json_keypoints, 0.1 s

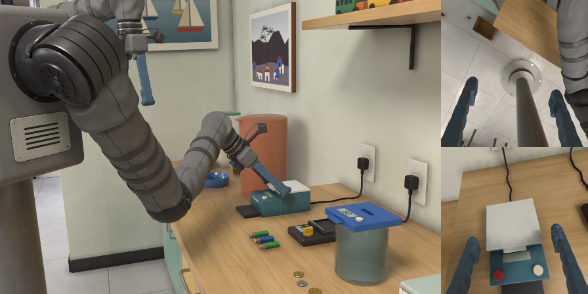R 696 -252 78, 51 -46 -72, -67 -74 0, 124. L 416 11 352, 0 0 -100, -35 -94 0, 124. Camera -421 -788 457, 82 53 -21, 54 -84 -4
{"right": {"points": [634.4, -196.7, 164.1, 744.3, -198.6, 77.4, 648.2, -305.8, 77.6]}, "left": {"points": [415.6, 10.5, 471.8, 390.5, -56.9, 351.8, 440.9, 78.0, 351.9]}}

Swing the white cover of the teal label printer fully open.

{"right": {"points": [634.2, -196.3, 164.0, 735.1, -208.2, 77.5, 657.0, -295.4, 77.5]}}
